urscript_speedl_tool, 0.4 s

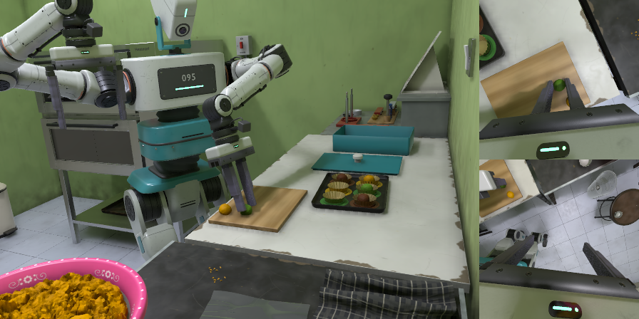R -353 145 931, 0 100 0, -83 0 -56, 128. L -10 398 967, 22 96 -19, -66 0 -75, 31. Base. Camera 438, -2 28 96, 100 7 0

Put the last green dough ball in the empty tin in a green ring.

speedl(in_tool([0.000, 0.000, 0.000, 0.00, 0.00, 0.00]), a=5) # right
rq_move(0) # right
speedl(in_tool([0.003, 0.000, -0.009, 0.00, 0.00, 0.00]), a=5) # left
rq_move(199) # left
set_base([0.000, 0.000, 0.000])
